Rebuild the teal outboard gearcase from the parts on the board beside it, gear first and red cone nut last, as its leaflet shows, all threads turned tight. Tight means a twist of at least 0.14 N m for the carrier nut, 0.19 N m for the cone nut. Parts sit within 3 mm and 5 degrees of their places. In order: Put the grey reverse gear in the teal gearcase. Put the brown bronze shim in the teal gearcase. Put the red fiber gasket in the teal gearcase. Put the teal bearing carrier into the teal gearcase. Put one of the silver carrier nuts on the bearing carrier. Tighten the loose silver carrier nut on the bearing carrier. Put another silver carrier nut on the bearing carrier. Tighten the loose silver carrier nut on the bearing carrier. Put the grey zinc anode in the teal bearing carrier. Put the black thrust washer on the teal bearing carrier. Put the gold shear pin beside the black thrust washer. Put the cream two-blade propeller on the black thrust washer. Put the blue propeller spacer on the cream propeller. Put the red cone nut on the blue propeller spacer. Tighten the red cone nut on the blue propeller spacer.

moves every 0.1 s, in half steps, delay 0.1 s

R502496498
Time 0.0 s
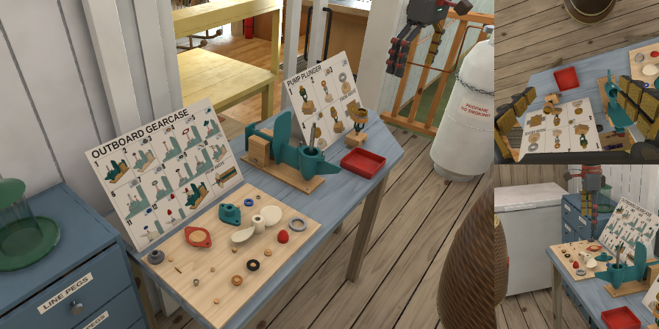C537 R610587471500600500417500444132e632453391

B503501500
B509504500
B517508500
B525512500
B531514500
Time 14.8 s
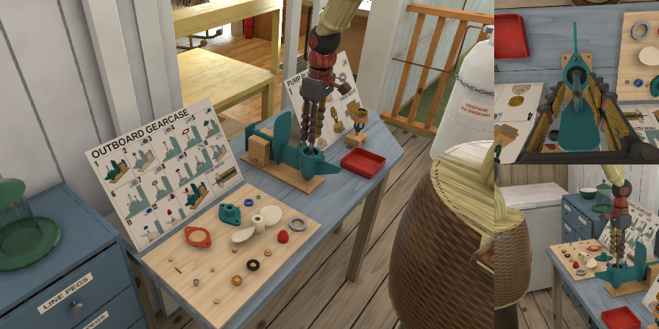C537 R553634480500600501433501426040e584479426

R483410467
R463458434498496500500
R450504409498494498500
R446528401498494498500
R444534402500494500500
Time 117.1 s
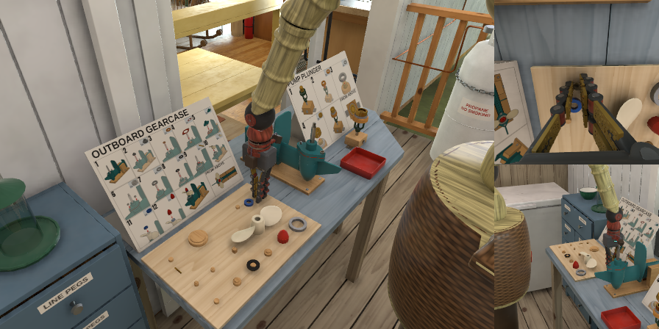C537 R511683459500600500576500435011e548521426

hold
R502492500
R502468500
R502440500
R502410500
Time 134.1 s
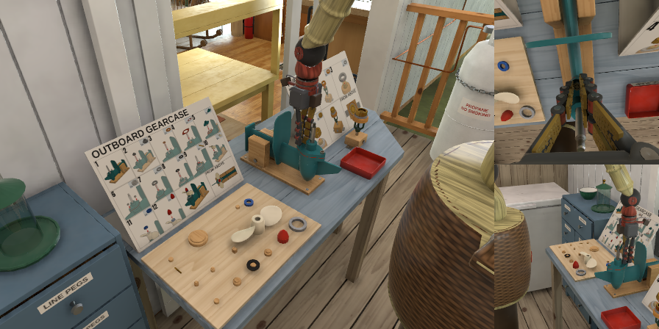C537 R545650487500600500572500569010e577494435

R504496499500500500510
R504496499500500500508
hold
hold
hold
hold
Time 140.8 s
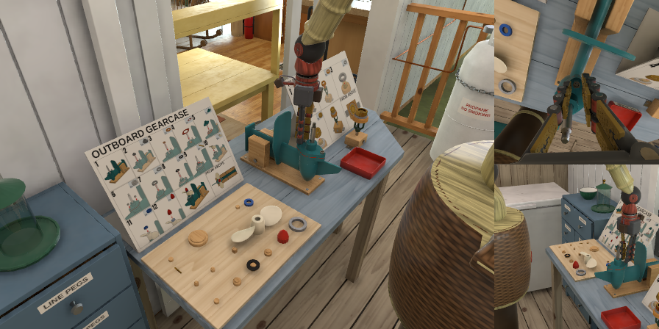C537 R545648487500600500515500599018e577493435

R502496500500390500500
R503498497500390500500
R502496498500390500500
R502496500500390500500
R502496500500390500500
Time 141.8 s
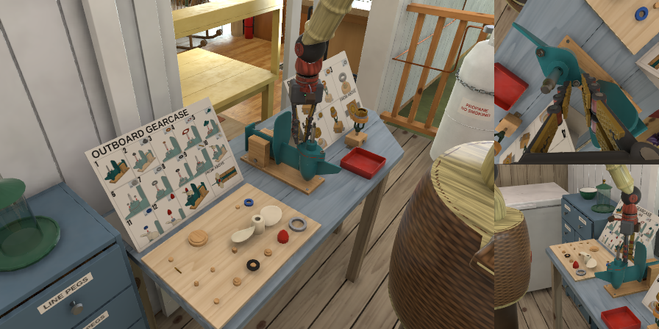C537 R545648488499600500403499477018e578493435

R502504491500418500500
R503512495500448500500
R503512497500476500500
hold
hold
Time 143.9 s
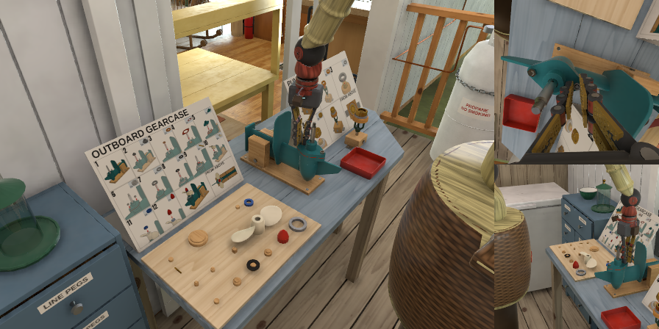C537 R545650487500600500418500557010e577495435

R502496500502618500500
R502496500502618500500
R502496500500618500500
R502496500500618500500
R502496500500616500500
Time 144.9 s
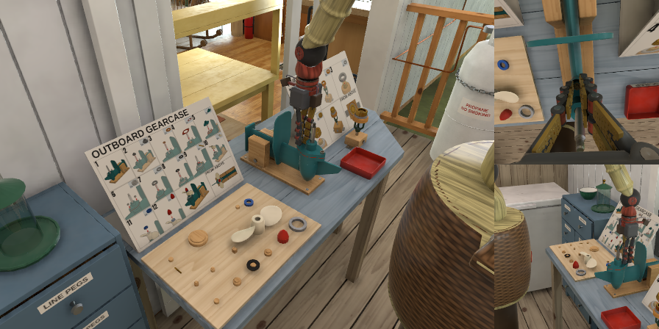C537 R545650487499600500572500569010e577494435

hold
R504496499500500500510
R504496499500500500508
hold
hold
hold
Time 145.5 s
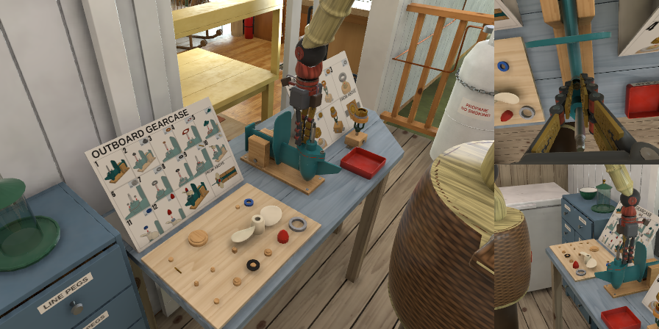C537 R545650487499600500572500569019e577494436

R502498500
R502496500500496500500
R500488500500470500500
R500480500500440500500
R500482500500414500500
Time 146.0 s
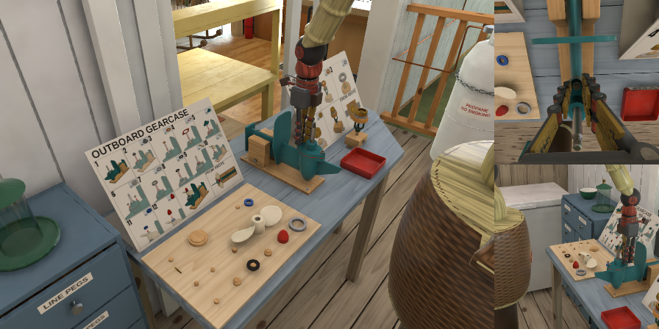C537 R545648487500600500557500582018e577493435

R502492500500398500500
R500498500500392500500
R500498500500390500500
R502496500500390500500
R504496499500390500500
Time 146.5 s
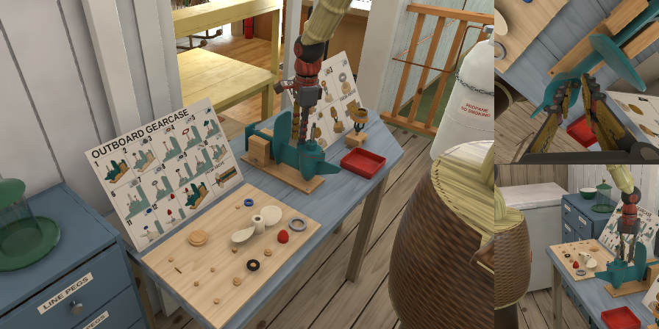C537 R545648488500600500466500594018e577493435

R504496499500392502500
R502496500500392502500
R502496500500390500500
R502498500500390500500
R502498498500390500500
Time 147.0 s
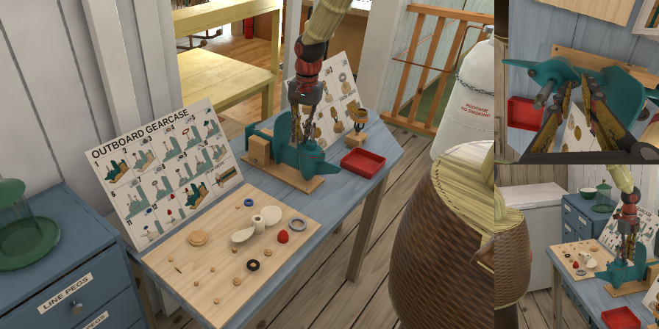C537 R545648488500600500403500525018e577493435

R503498497500390500500
R503496497500390500500
R505498497500396500500
R505506497500420500500
R505514497500448500500
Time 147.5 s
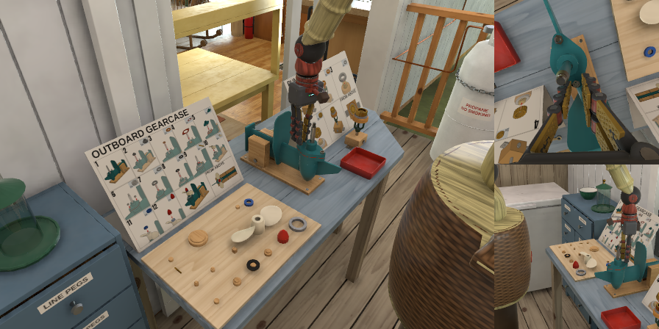C537 R545648487500600500420500440018e577493435

R504510499500474500500
hold
hold
hold
R502498498500502500482
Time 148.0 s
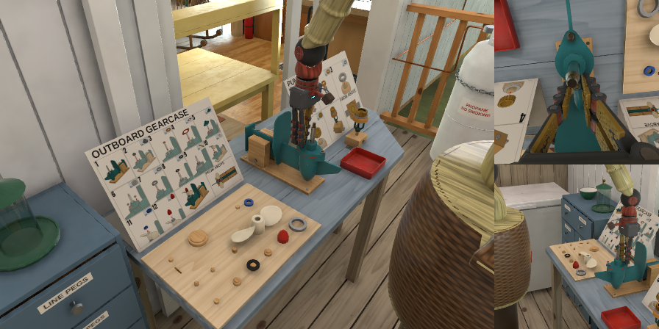C537 R545650487500600500428500431018e577494436

R502498498
R502498500500502500500
R502496500500506500500
R504496499500524500500
R503496497500548500500
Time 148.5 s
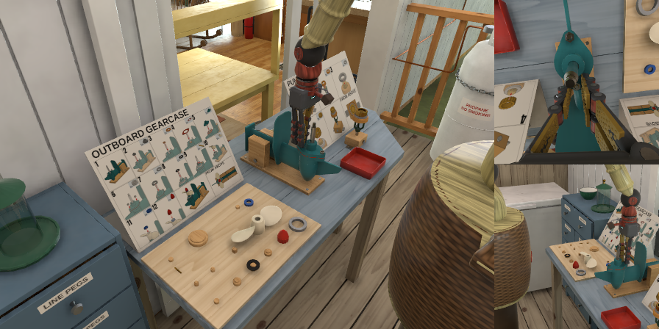C537 R545650487500600500423500436013e577494436

R503496497500578500500
R502496498500602500500
R502496500500614500500
R502496500500618500500
R502496500500618500500
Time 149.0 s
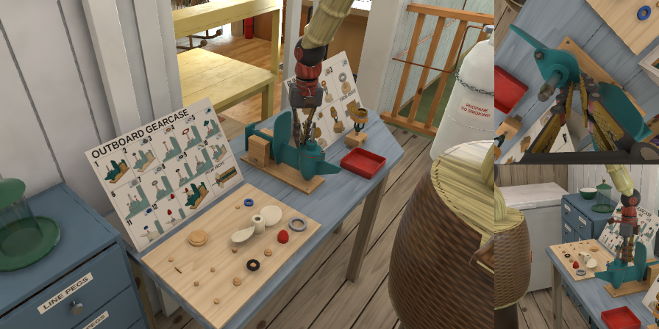C537 R545650487500600500402500518011e577495436

R502496500500616500500
R502496500502616500500
R502496500502618500500
R502496500502620500500
R502496500502618500500
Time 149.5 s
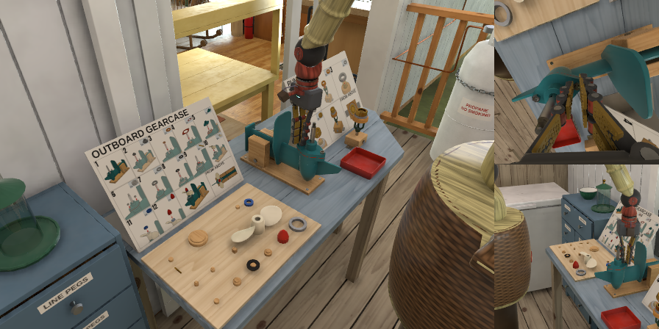C537 R545650487500600500467500594010e577495436

R502496500502616500500
R502496500502616500500
R502496500500618500500
R504496499500610500500
R504496499500570500500
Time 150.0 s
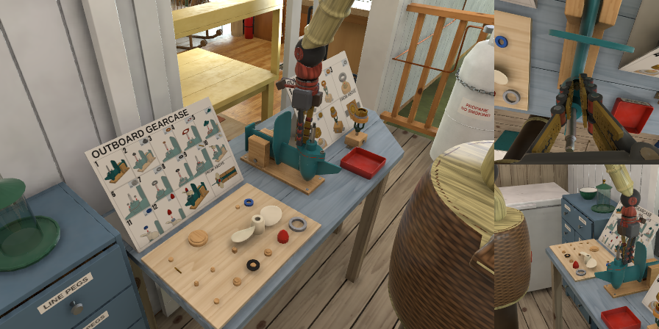C537 R545650487500600500563500577010e577495436

R504496499500528500500
hold
hold
R504496499500500500510
R504496499500500500508
hold
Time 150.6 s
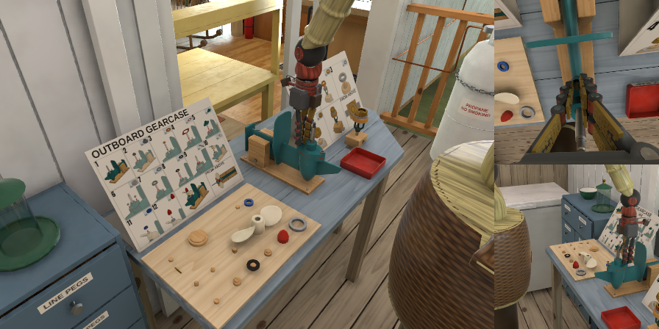C537 R545650487500600500573500569010e577495436

hold
hold
hold
R502496500500494500500
R500488500500470500500
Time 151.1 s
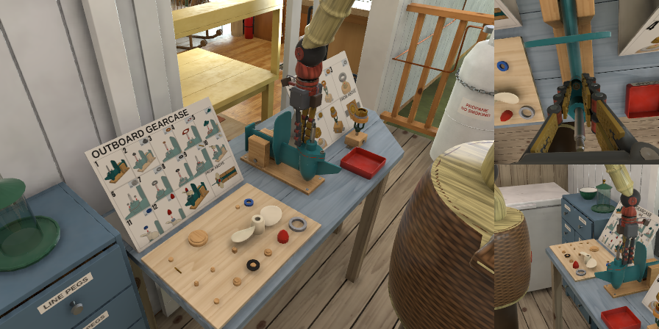C537 R545650487500600500571500570018e577494436

R500480500500440500500
R500482500500414500500
R502492500500398500500
R500496500500392502500
R500498500500390502500
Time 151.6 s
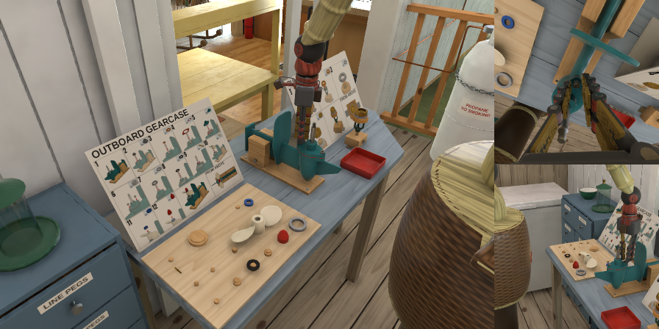C537 R545648487500600500505500600018e577493435

R502496500500390500500
R504496499500390500500
R502496500500390500500
R504498499500390500500
R502498500500390500500
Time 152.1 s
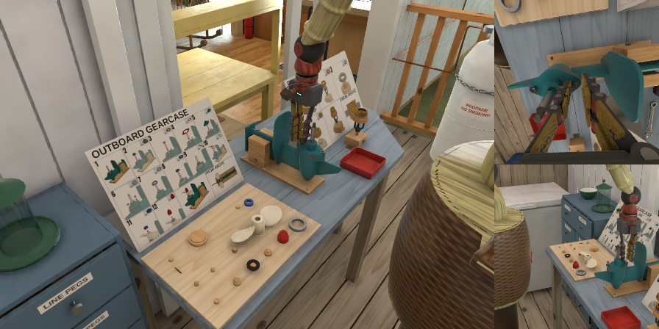C537 R545648488500600500420500559018e577493435

R502496500500390500500
R502496500500390500500
R503496497500390500500
R503498497500390500500
R505498497500394500500
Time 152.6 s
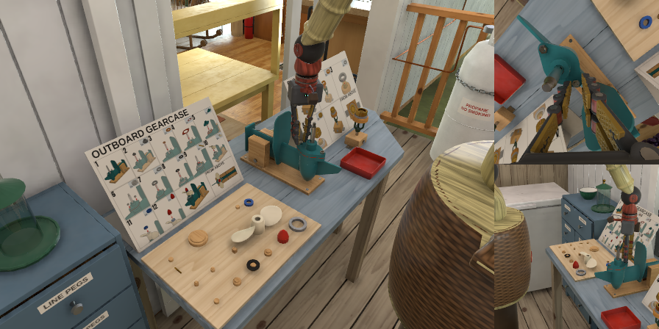C537 R545648487500600500406500466018e577493435

R505506497498420500500
R505512497498448500500
R504510499500476500500
R502502500
hold
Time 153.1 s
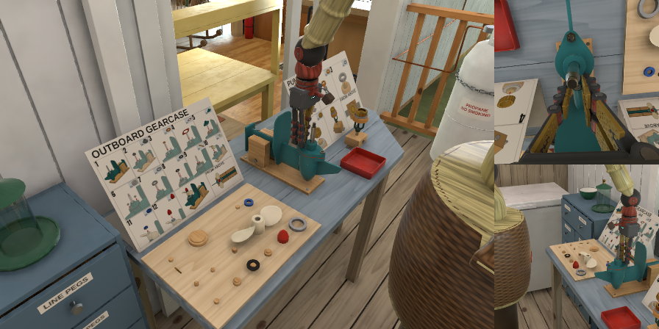C537 R545650487500600500428500430018e577495436

R502496498500500502500
hold
hold
R504498499500502500481
hold
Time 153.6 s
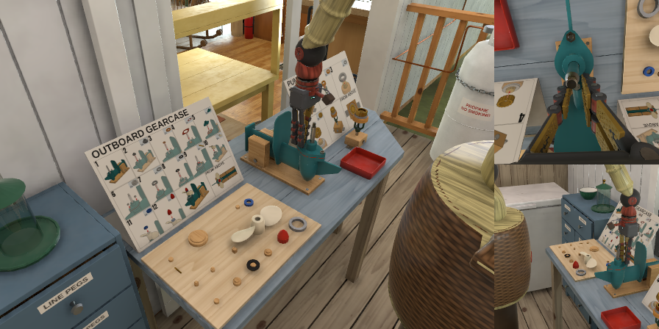C537 R545650487500600500428500430018e577494436

R502496500500502500500
R502496500500502500500
R502496500500502500500
R502496498500510500500
R502496498500546500500
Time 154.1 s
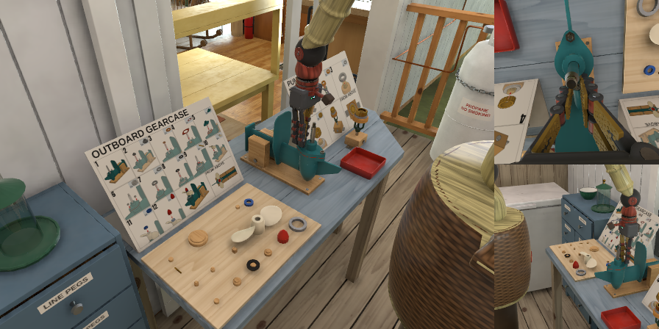C537 R545650487500600500426500433011e577495436

R502496498500584500500
R502496498500604500500
R502496498500608500500
R502496498500610500500
R502496500500610500500
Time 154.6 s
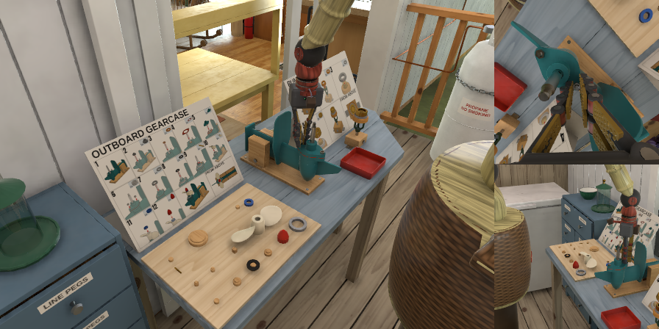C537 R545650487500600500401500513010e577495435

R502496500500610502500
R502496500500610502500
R502496500500610500500
R502496500500610500500
R502496500502610500500
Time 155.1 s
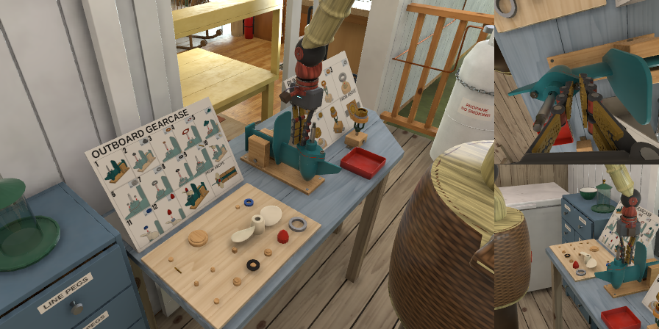C537 R545650487500600499455500590010e577495436

R502496500502610500500
R502496500502610500500
R502496500502608500500
R502496500500608500500
R504496499500602500500
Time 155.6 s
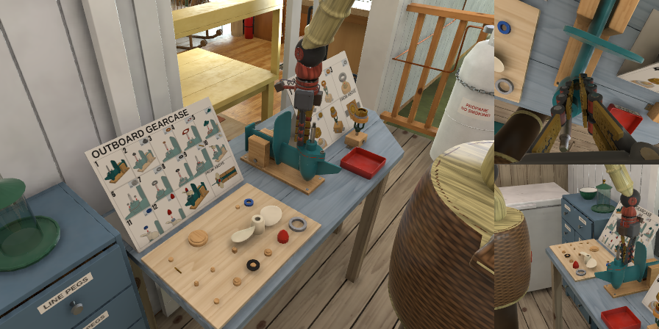C537 R545651487499600500549500587010e577495436

R504496499500566500500
R504496499500528498500
hold
hold
R504496499500498500510
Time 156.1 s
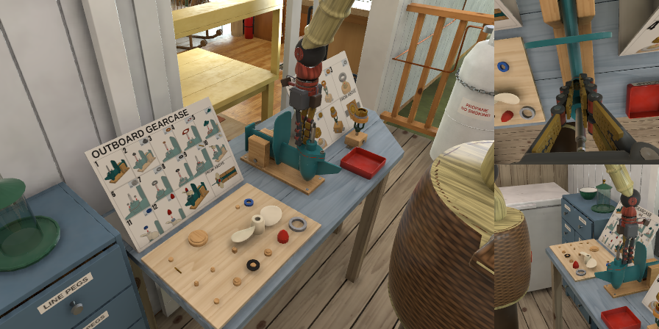C537 R545651487500600500573500569010e577495436

R504496499500498500508
hold
hold
hold
hold
